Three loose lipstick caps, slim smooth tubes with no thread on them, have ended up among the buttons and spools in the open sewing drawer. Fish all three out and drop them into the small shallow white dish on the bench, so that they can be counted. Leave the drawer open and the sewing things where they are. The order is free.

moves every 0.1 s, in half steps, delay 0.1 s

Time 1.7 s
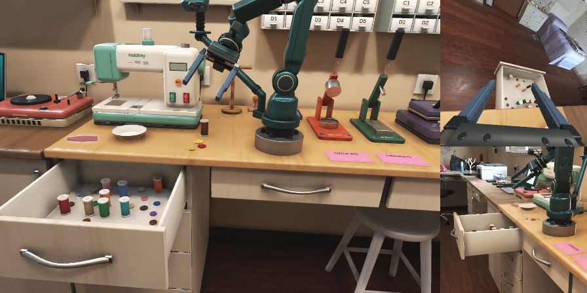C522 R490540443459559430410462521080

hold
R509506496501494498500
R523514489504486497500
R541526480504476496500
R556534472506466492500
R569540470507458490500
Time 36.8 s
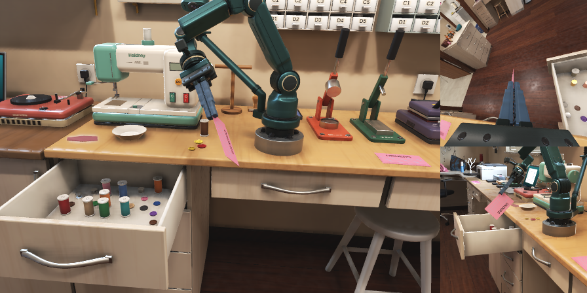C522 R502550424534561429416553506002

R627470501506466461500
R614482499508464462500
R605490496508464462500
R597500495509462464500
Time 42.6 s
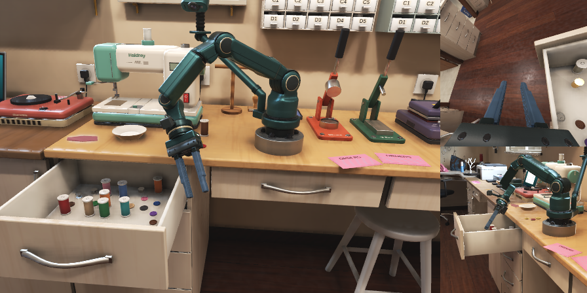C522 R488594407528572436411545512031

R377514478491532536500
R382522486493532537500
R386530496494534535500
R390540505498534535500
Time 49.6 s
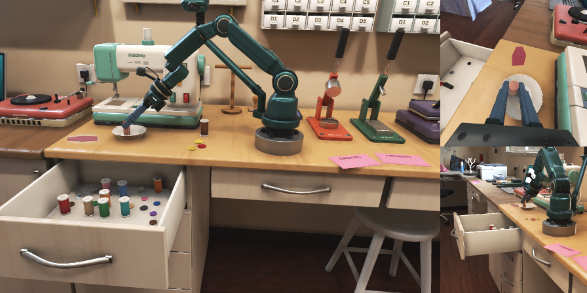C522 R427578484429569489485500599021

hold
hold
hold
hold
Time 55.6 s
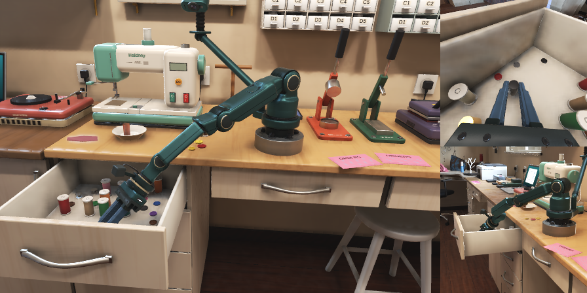C522 R427625407439565454440500580020

R494420521507502490500
R491400540504506491500
R489394557502510492500
R487394576499512493500
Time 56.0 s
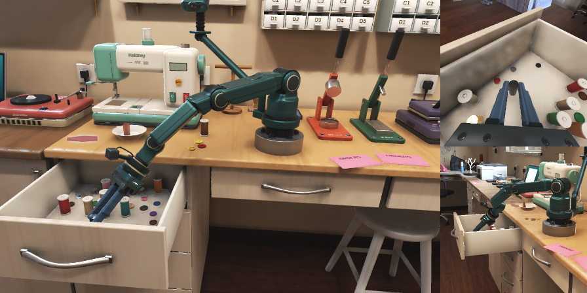C522 R426613410442569457440500580020

R485400589498514495500
R482408598497516496500
R482414603498518499500
R484418608498518499500
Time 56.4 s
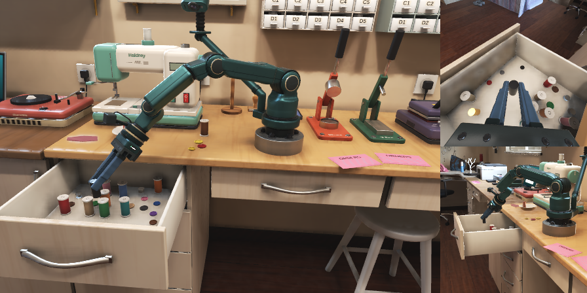C522 R423596424441571461447503584020

R487422612497518501500
R489426615497518501500
R491428616496518503500
R495430618498520504500
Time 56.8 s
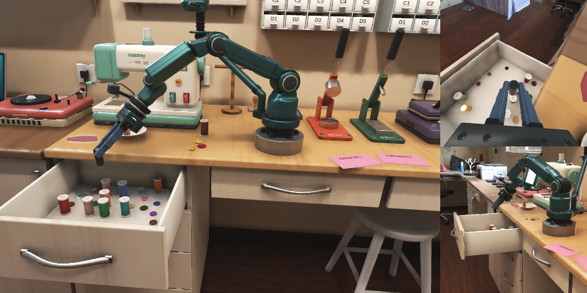C522 R421582442437570466456504589020

R500434621500520504500
R505438623502522505500
R509440625502522505500
R513446625502522505500
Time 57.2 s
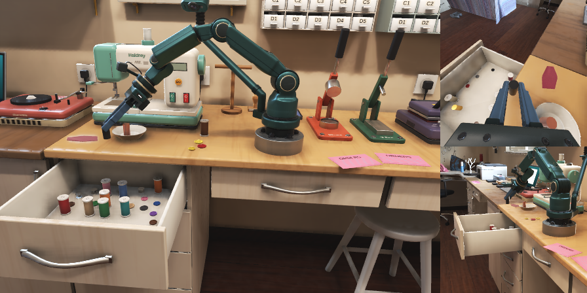C522 R421571462432568472466504594020

R518454625504522506500
R524470617504522506500
R524486604504520506500
R520506577503516504500
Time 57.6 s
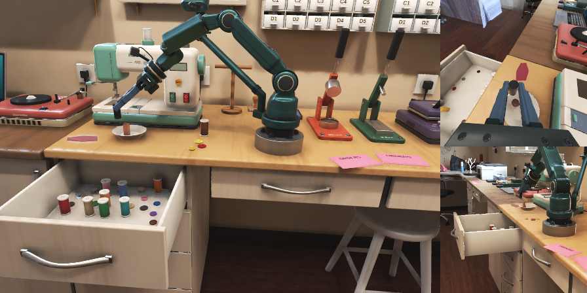C522 R423563483427566482478502597020

R513520549504512502500
R506520523
hold
hold
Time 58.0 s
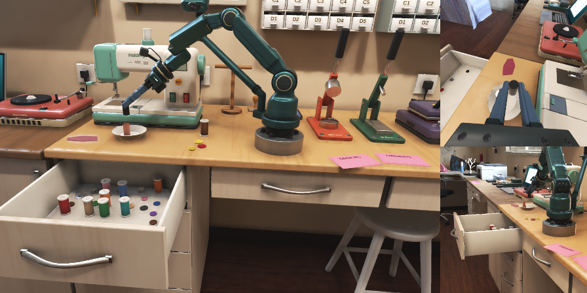C522 R426564493424564489485500599020

R500502500
hold
hold
R500508500
R497518501
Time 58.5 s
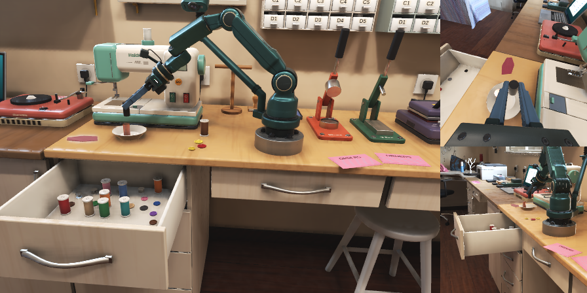C522 R426565493424565489486500599020

R497534501
R497546501
R500552500
R502550501
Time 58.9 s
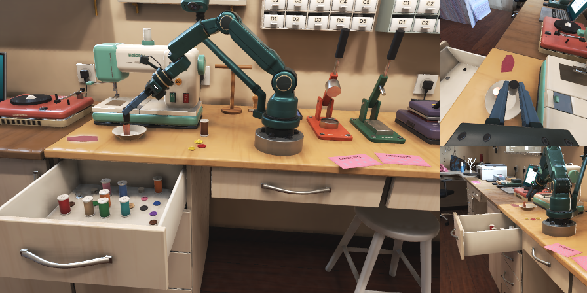C522 R426571493424565489486500599020

R502544501
R500536500
R500526500
R500518500500500500507
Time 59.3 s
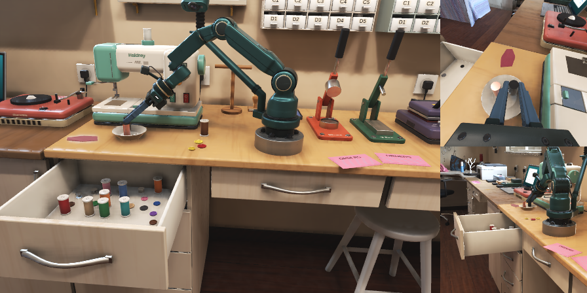C522 R426578493424565489486500599020

hold
hold
hold
hold
hold
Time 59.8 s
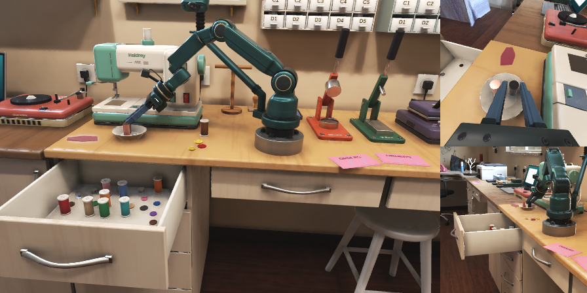C522 R426580493424565489486500599027

R504474497499498502500
R505444494499494502500
R504408479498484504500
R501390462497474505500
R497390447496464507500
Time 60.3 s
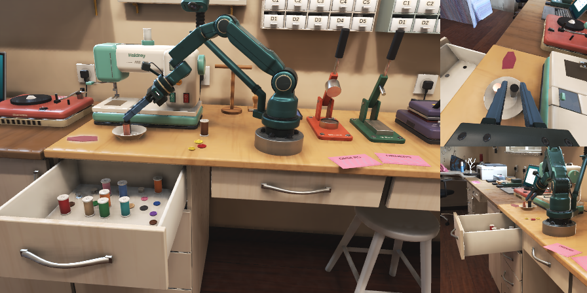C522 R426572492424564486482500598027

R498402436497458505500
R501422431501454503500
R506440429504452502500
R511458429504452500500
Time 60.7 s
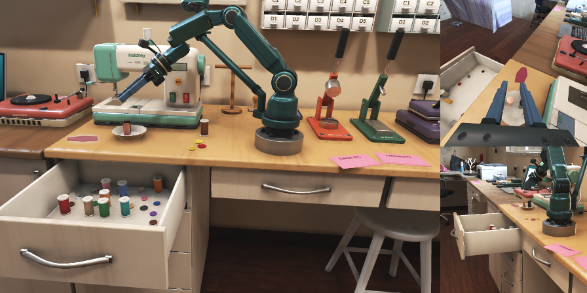C522 R426555483427561469461501592027

R514474427505452498503
R514492422508450497500
R515508416508450497500
R515528407506450496500
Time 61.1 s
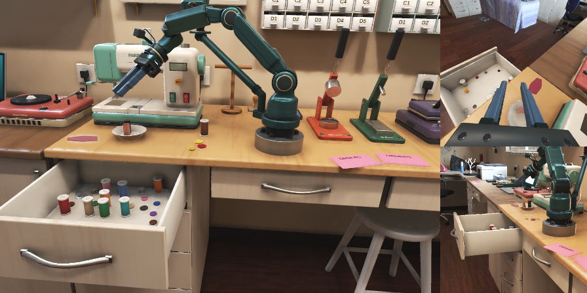C522 R428550470439563452437498578030

R515544398505452498500
R516562392504454497500
R518576388502458496500
R520586389502462496500
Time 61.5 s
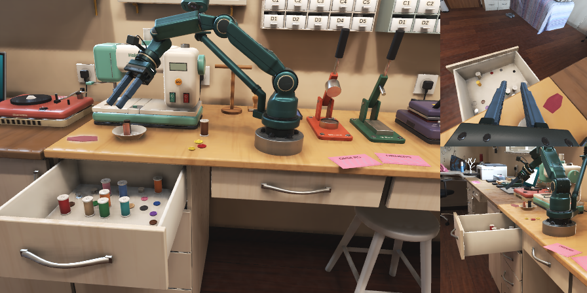C522 R431556454455566440418496557030

R523592391501466498500
R528596395501470498500
R532598400501472498500
R536600406501476498500
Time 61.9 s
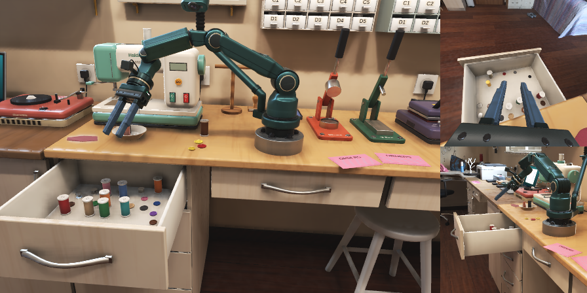C522 R434571435470567432408498538030

R540604411501478498500
R544606417502480496500
R546608422504480497500
R548610430504482497500
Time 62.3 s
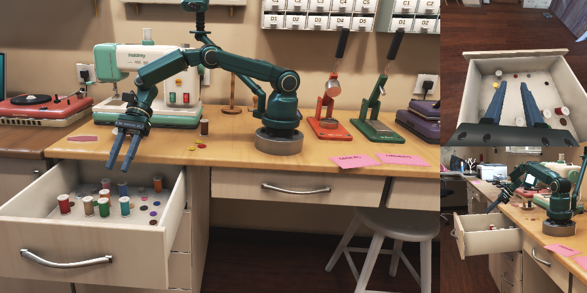C522 R441588420480568429403499526030

R549610437504484497500
R545602451503488499500
R538592461503490499500
R526574475
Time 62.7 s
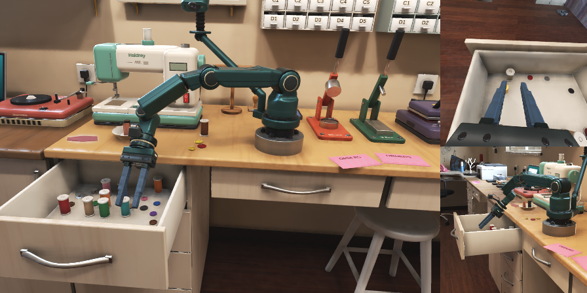C522 R449606409489570429401500516030

R517556484
R508534493
R504516497
hold
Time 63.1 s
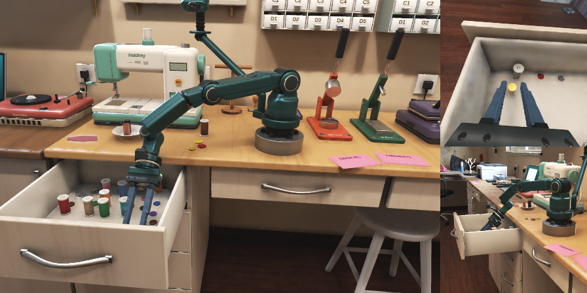C522 R452617405491570430401500513030

hold
hold
R499512497
R499524493500498500500
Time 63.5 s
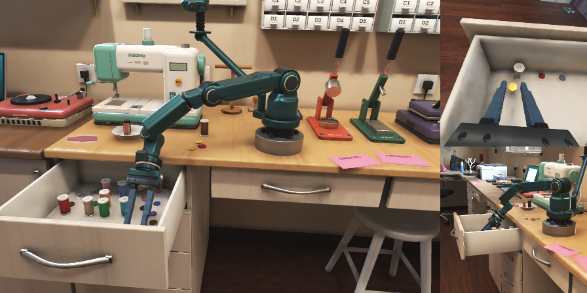C522 R452618405490570430401500513030

R500534491
R500534491500500500500
R501528494500502500500
R501522494
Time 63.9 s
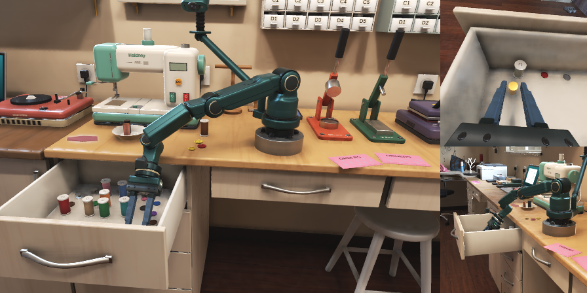C522 R452623404491570430401500513030

hold
R501506498500502500500
R500502500
R499500502500502500497
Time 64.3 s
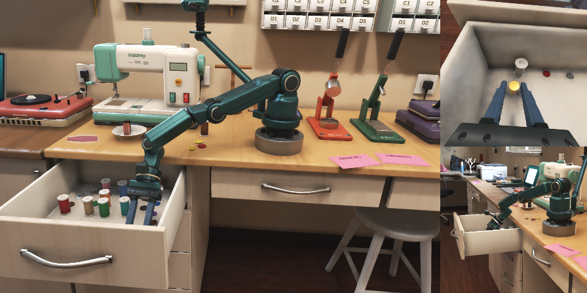C522 R453625403490570430401500514030

R499500502500500500500
R500500500500500500497
hold
R500500500500500500497
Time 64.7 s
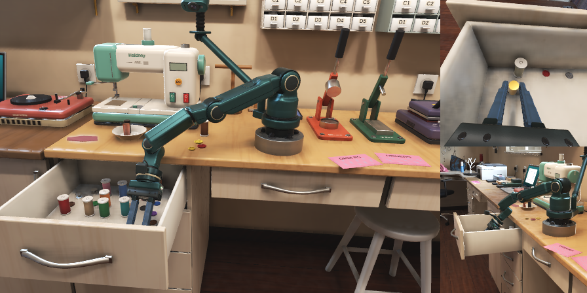C522 R453625404490570430401500514024

R500500500
R500500500500500500497
hold
R500500500500500500497
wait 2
R496480504500498500500
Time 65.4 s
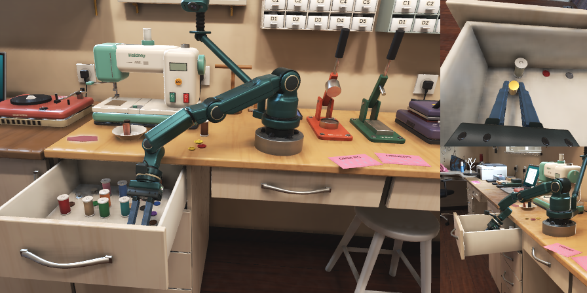C522 R453625404490570430401500514020

R493458510
R482424522503502499500
R475402537503510499500
R465390556504520497500
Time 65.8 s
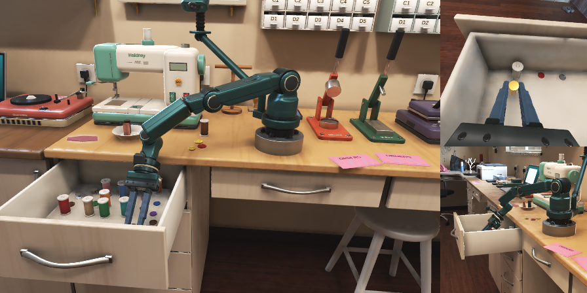C522 R451617406490571430401500515020

R460388572502530496500
R457394586502536496500
R457400595502542496500
R461410604502546496500
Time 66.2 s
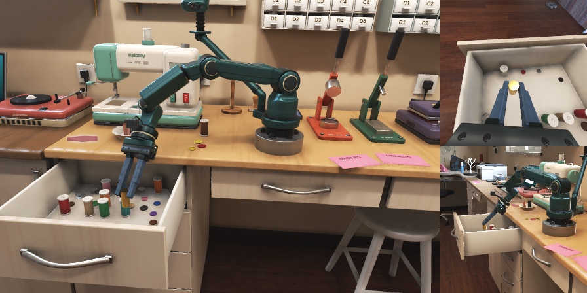C522 R444599418479572434405501531020

R464416607503548495500
R470424610502548496500
R474430610502548496500
R480436611502550496500
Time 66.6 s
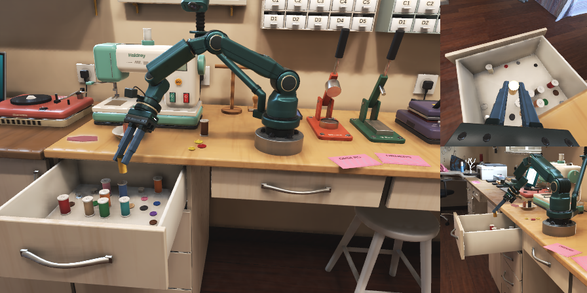C522 R438585436464573442417503556020

R485440611502550496500
R487442612501550498500
R488444613503550499500
R491448612502550501500
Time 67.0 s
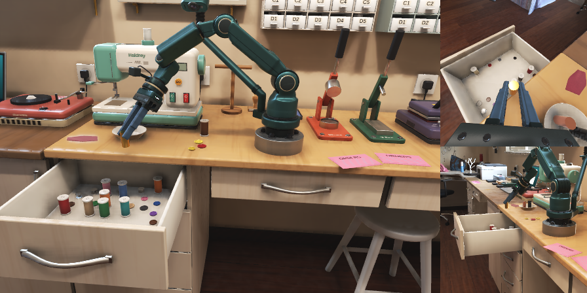C522 R435574454450574455436503577020

R493450613504550502500
R494452611502548505500
R493454608502548505500
R493464599501544507500
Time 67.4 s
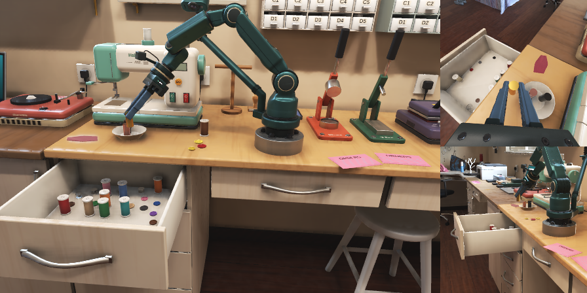C522 R434566473438573472461502592020

R494478589501540507500
R496502570501532507500
R497520550502522505500
R499522529
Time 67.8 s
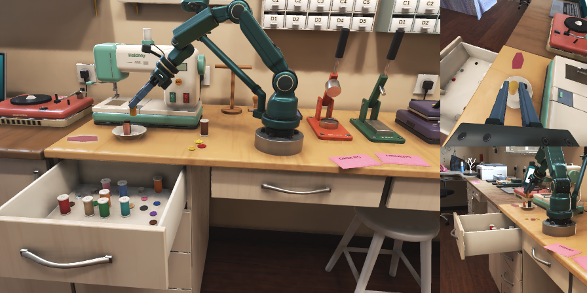C522 R433563487431571487482501598020

R501514512502506501500
hold
R500502500
hold
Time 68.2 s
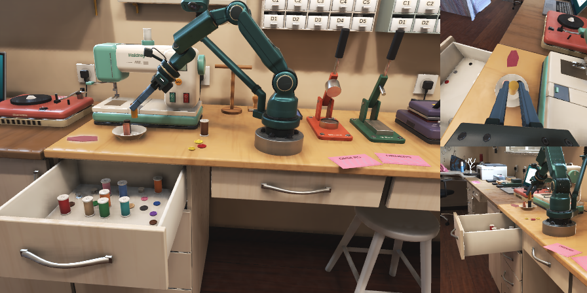C522 R433565490430570490486500599020

hold
R503508499
R505518498
R504534500
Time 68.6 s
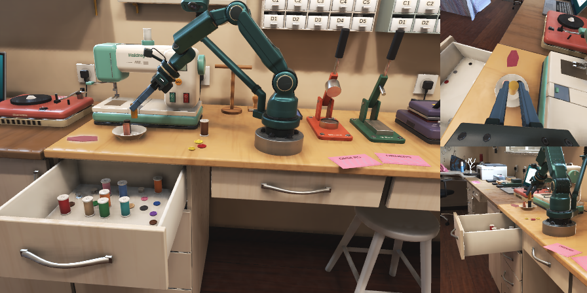C522 R433566490430570490486500599020

R502546501
R500552500
R500550500
R500544500
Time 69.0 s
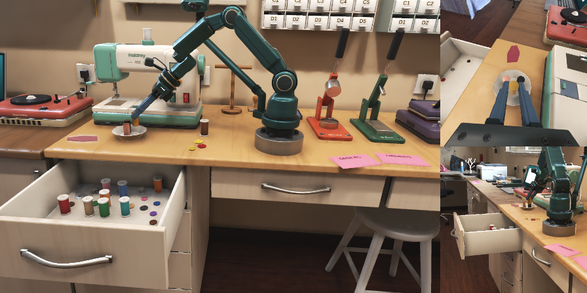C522 R433573490430570490486500599020

R500536500
R500526500
R500518500500500500507
hold
